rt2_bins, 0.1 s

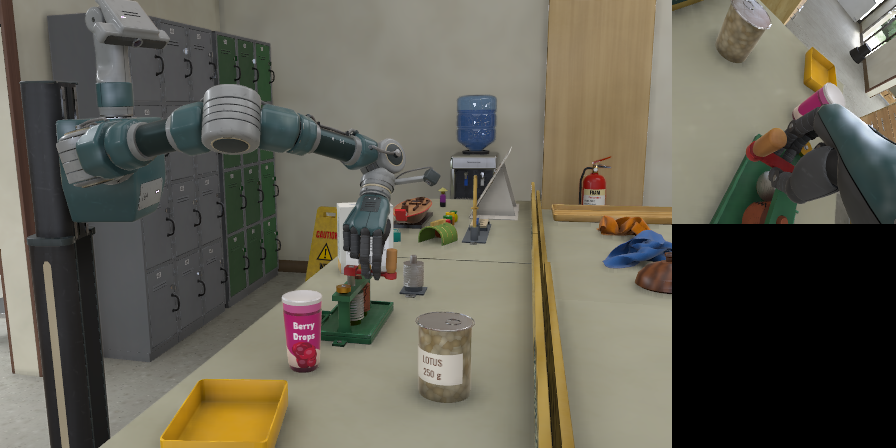R 607 -213 115, -5 0 -100, -21 -98 1, 10, tips 15 34 124, 24 59 125, 6 59 125, -10 40 65, -21 40 59. Camera 632 -1359 414, -8 98 -18, 100 8 -2

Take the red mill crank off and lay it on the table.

0 128 129 131 128 125 128 255 128 128 128 128 128 128 128 128 128 128 128 127 128 128 128
